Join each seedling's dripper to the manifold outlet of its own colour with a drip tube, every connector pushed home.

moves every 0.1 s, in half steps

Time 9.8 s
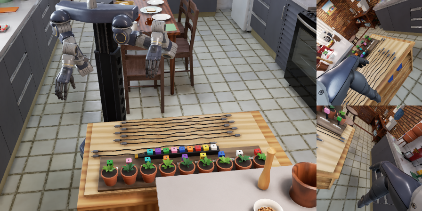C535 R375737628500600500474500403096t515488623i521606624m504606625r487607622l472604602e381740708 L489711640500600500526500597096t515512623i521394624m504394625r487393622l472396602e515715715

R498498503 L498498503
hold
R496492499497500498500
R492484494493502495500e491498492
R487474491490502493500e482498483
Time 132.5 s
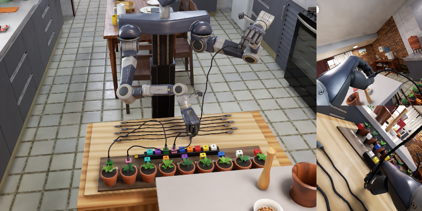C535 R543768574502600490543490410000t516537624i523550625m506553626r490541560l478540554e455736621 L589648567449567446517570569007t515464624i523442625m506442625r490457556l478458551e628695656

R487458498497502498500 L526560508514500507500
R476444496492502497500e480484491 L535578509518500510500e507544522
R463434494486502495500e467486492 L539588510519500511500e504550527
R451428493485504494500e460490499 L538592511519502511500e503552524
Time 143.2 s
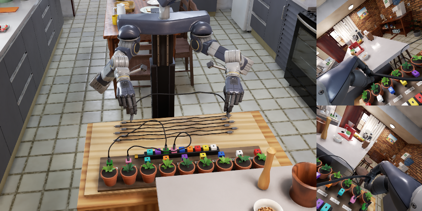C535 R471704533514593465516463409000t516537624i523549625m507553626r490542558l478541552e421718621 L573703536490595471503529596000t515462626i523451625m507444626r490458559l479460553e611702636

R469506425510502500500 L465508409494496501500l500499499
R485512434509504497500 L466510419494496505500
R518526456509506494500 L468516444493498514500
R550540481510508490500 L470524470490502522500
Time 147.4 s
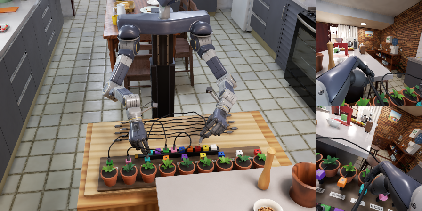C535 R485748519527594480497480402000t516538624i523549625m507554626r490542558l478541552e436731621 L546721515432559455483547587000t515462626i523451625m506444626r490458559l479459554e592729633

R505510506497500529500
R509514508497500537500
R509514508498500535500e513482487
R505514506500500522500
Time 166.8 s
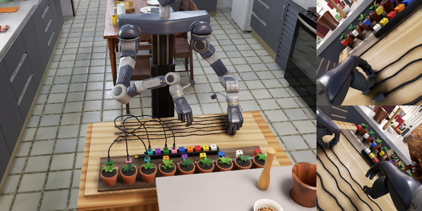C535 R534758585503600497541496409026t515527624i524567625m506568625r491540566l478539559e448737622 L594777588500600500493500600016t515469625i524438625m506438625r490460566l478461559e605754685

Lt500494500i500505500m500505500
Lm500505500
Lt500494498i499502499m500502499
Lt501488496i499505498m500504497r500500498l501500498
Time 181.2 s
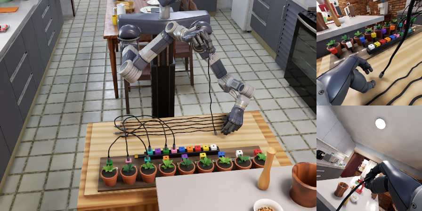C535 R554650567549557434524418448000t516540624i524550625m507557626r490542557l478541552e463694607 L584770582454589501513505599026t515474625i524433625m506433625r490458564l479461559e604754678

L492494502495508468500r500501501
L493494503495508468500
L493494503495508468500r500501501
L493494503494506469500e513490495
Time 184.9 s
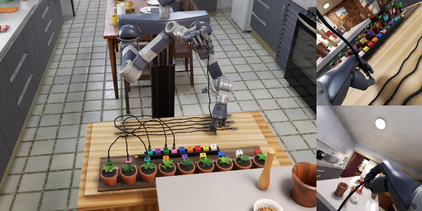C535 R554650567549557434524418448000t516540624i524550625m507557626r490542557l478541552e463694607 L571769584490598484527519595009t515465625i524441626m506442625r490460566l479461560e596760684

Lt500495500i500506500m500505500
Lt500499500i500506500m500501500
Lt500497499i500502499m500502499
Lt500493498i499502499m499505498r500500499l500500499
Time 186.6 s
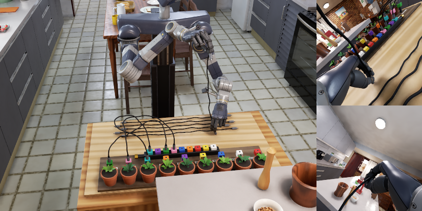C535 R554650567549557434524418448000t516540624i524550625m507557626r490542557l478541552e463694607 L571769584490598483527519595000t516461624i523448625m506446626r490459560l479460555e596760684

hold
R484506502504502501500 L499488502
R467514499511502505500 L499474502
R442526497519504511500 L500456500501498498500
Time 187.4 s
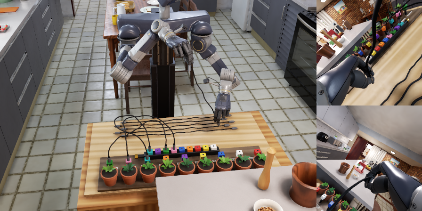C535 R533662566537577448529437428000t516540624i524550625m507557626r490542557l478541552e452696607 L574753582493599489524512596000t516461624i523448625m506445626r490459560l479460555e607750672

R407548495532510517500 L515432486513490495500e538436434
R407548495532510517500 L513432487513490495500
R408550493531508519500e458502508 L515430488513492495500
R408548493531508519500e454498510 L516430487513492495500
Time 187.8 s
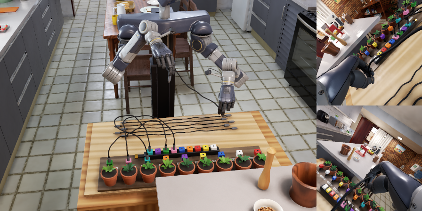C535 R510675564521592468531463412000t516540624i524550625m507557626r490542557l478541552e442697609 L578737579498600500516500599000t516461624i523448625m506445626r490459560l479460555e614735659

R408548493532510517500 L516432487513492495500
R408550493532510517500 L515432488513492495500
R408550493532510517500e454496515 L513430487513492495500
R408550493532510517500e437474522 L515430486512492493500
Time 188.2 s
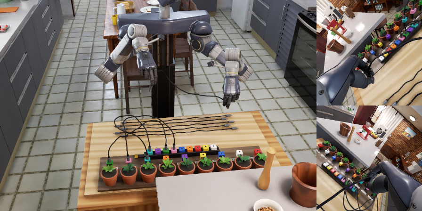C535 R489686563507599491527489404000t516540624i524550625m507557626r490542557l478541552e432697612 L581722576501599511510489599000t516461624i523448625m506445626r490459560l479460555e616720647

R408550493531508519500e428462531 L516432487512490493500e505416465
R408550493531508519500e433456534 L515432488513490495500e510402478
R409548491530510516500e448464530 L515432488513492495500e505396482
R415544483525512512500e470484519 L504442481511492495500e490416476
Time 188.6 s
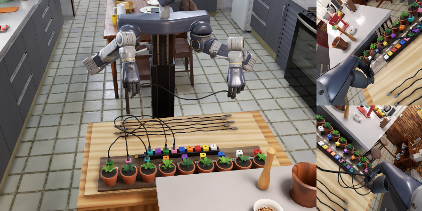C535 R469697562495599514520515403000t516540624i524550625m507557626r490542557l478541552e417689619 L585707573505598521503479598000t516461624i523448625m506445626r490459560l479460555e617700642

R421538473519514511500e486498510 L487454469507490497500
R436526456507516507500 L460474456500486500500
R448512441498520503500 L436490444494484501500
R453506434492522502500 L422500440493486500500
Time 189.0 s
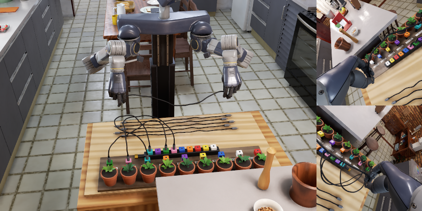C535 R456703551493598520506520402000t516540624i524550625m507557626r490542557l478541552e416688620 L575703562502598521493479598000t516461624i523448625m506445626r490459560l479460555e609690633

R457502432487522501500 L419502438490486500500
R457502432486522500500 L419502438489484502500
R458500430486522500500 L419504438489484502500e427482462
R458502430487522501500 L417504437491484503500t499494498m500505498e419480466
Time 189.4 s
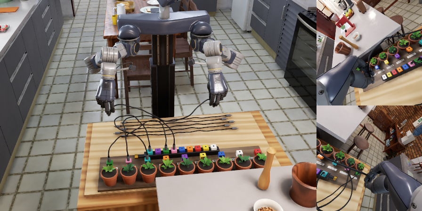C535 R446703535496599512490511401000t516540624i524550625m507557626r490542557l478541552e419687618 L557704547499599514481486597000t516461624i523448625m506445626r490459560l479460555e594687624

R461502433488522499500 L419504435491484503500i500501499e406484467
R465504438488520497500 L422508437488488504500t499493498i500502499r499499499l500500499e409494474
R474506446489518495500 L427514443485492504500m499506497
R489510466493510493500 L437530450482500509500t499493498r500499498l500499498
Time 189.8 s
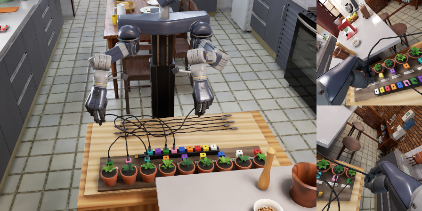C535 R439705521501600506476506403000t516540624i524550625m507557626r490542557l478541552e426684615 L539706533495600506474493596000t516461624i523448625m506445626r490458559l478460554e575685618

R506516485498502489500 L447546457478508514500
R518520495502496487500 L458558462475514519500
R525522502503494485500 L465564466473518518500
R524522504501494484500 L477576477473518518500
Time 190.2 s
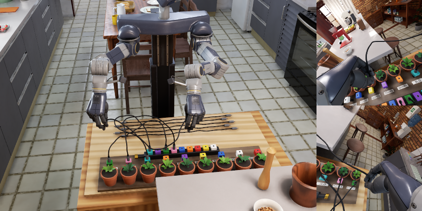C535 R442710520511599507479510403000t516540624i524550625m507557626r490542557l478541552e428687613 L529720523482598489485508599000t516461624i523448625m506445626r490458558l478459553e575696618

R521522505502494482500 L486586488477516516500e539580517
R521524505504494483500 L496588499484512513500
R523524506504494483500 L499580504488508511500
R522524507504494483500 L504568505
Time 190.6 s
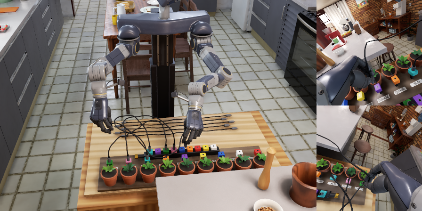C535 R447716520523597511485515402000t516540624i524550625m507557626r490542557l478541552e428691613 L528738522473594480492518598000t516461624i523448625m506445626r490458558l478459553e582713622

R518520505503494485500 L502552504496502502500
R514514505502496489500 L501534503
R509508504500496493500 L502522504
R505502503501498496500
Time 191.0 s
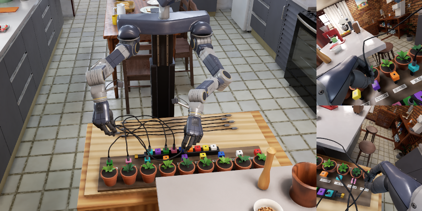C535 R450719520530595513490517402000t516540624i524550625m507557626r490542557l478541552e428693613 L528745522472594479492519598000t516461624i523448625m506445626r490458558l478459553e583718624

hold
hold
R501498506
hold
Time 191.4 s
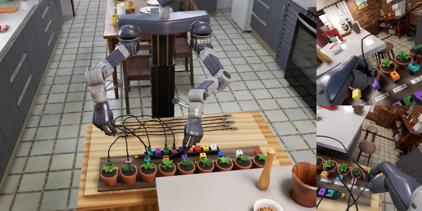C535 R450719521530594514490517402000t516540624i524550625m507557626r490542557l478541552e428693613 L528745522472594479492519598000t516461624i523448625m506445626r490458558l478459553e583718624

hold
hold
hold
R504498505 L503498502
R505498506 L505498503
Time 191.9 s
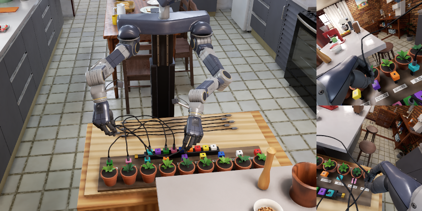C535 R450719521530594514490517402000t516540624i524550625m507557626r490542557l478541552e428693613 L528745522472594479492519598000t516461624i523448625m506445626r490458558l478459553e583718624

hold
hold
hold
L499500502501500506500
L499500502499500512500
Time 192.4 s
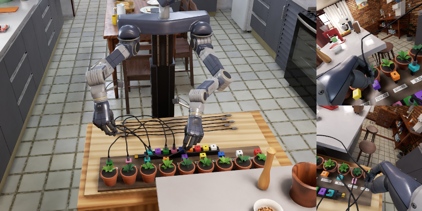C535 R450719521530594514490517402000t516540624i524550625m507557626r490542557l478541552e428693613 L528745522472594479492519598000t516461624i523448625m506445626r490458558l478459553e583718624

L502502501499500516500
L502504501499500516500
L502504501
L501504503
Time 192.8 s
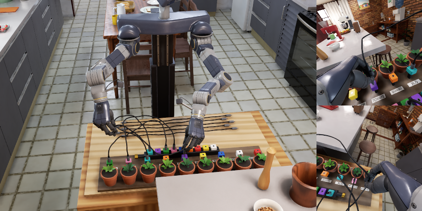C535 R450719521530594514490517402000t516540624i524550625m507557626r490542557l478541552e428693613 L528746522462590479490518598000t516461624i523448625m506445626r490458558l478459553e584721626

L501504503
L499504504
L501504503
L501506503
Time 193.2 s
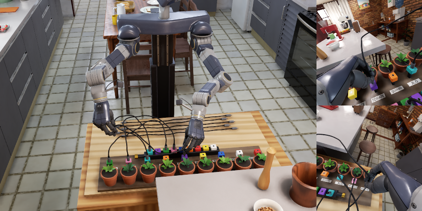C535 R450719521530594514490517402000t516540624i524550625m507557626r490542557l478541552e428693613 L527747522462590479490518598000t516461624i523448625m506445626r490458558l478459553e584722626

L502508504
L502508504
hold
L501508503501498498500
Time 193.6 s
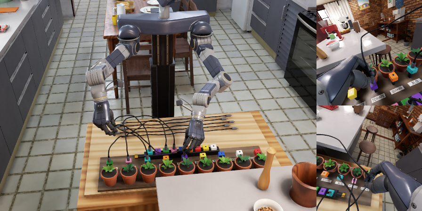C535 R450719521530594514490517402000t516540624i524550625m507557626r490542557l478541552e428693613 L528748522462590479490519598000t517461624i523448625m506445626r490458558l478459553e584722626

L499508504500500486500e494486491
L497508508500500471500
L496510509499500466500
L497512508500500464500
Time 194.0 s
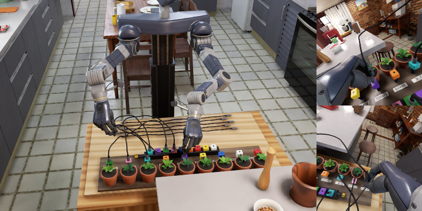C535 R450719521530594514490517402000t516540624i524550625m507557626r490542557l478541552e428693613 L527748522474594478493521598000t517460624i523448625m506445626r490458558l478459553e582719624

L498512506500500464500
L498514506501498467500
L503514507500498478500
hold
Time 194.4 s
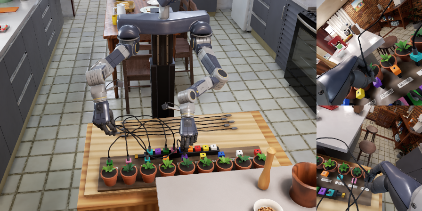C535 R450719521530594514490517402000t516540624i524550625m507557626r490542557l478541552e428693613 L527748523498597476498524597000t518459624i524448625m506444626r490458558l478459553e578715622

L508512503
hold
hold
hold
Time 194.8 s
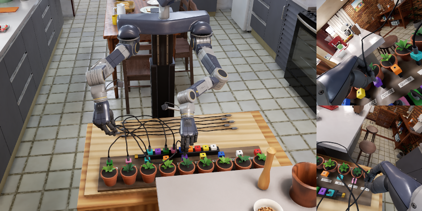C535 R450719521530594514490517402000t516540624i524550625m507557626r490542557l478541552e428693613 L527749523498597476498524597000t518459624i524448625m506444626r490458558l478459553e578715622

hold
hold
hold
hold
